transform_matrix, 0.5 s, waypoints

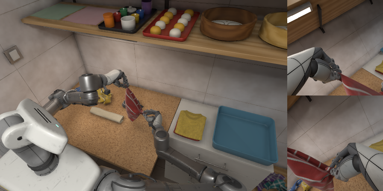R 570 -69 1006, 26 90 -34, 96 -28 0, 0, tips 18 47 133, 25 61 135, 6 57 134, -11 46 60. L 589 49 1182, 41 -19 -89, -88 18 -44, 0, tips 17 -45 135, 27 -55 136, 5 -51 135, -11 -46 60. Base. Camera -28 -374 1806, 64 33 -69, 41 -91 -5
right matrix: 0.093 0.961 0.259 0.570 0.332 -0.276 0.902 -0.069 0.939 0.002 -0.345 1.006; gripper: 0.000; thumb: 0.018 0.047 0.133; index: 0.025 0.061 0.135; middle: 0.006 0.057 0.134; ring: -0.011 0.046 0.060
left matrix: -0.243 -0.880 0.409 0.589 -0.966 0.180 -0.187 0.049 0.091 -0.440 -0.893 1.182; gripper: 0.000; thumb: 0.017 -0.045 0.135; index: 0.027 -0.055 0.136; middle: 0.005 -0.051 0.135; ring: -0.011 -0.046 0.060
base: 0.000 0.000 0.000

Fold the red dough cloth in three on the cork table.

right matrix: 0.093 0.961 0.259 0.570 0.333 -0.275 0.902 -0.070 0.938 0.003 -0.346 1.005; thumb: 0.019 0.059 0.128; index: 0.024 0.054 0.133; middle: 0.006 0.052 0.131; ring: -0.011 0.046 0.061
left matrix: -0.243 -0.880 0.409 0.588 -0.966 0.180 -0.187 0.049 0.091 -0.440 -0.893 1.182; thumb: 0.020 -0.065 0.127; index: 0.023 -0.043 0.131; middle: 0.005 -0.043 0.131; ring: -0.011 -0.045 0.061
